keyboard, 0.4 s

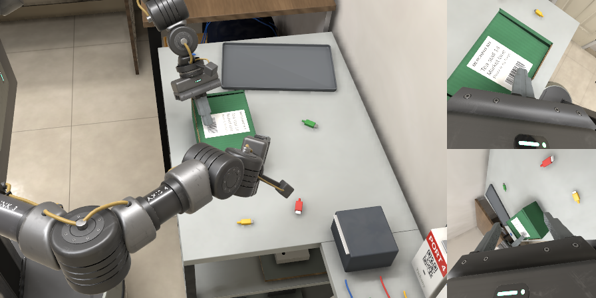R 87 920 713, 25 70 67, -24 71 -66, 89. L -30 1012 914, 29 81 -51, -87 0 -49, 0. Base. Camera 1120, 1 78 63, 100 -1 0

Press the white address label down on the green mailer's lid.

L> d2 r34 w18 z42
